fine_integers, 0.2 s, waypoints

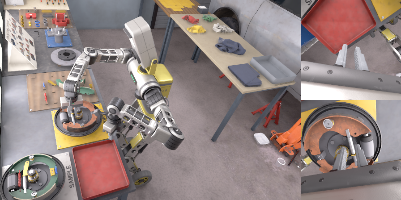R 481 74 138, 0 0 -100, 100 1 0, 23. L 329 343 234, 0 0 -100, -76 -65 0, 19. Base. Camera 572 998 1165, -38 -62 -68, -91 36 18
48051,7410,13819,-22123,-22303,20,2291,32853,34250,23424,-28539,13069,70,1917,0,0,0

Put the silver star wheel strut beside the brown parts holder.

47975,7713,11119,-21975,-22424,-18,2291,32856,34238,23428,-28543,13071,67,1917,-7,-3,-1
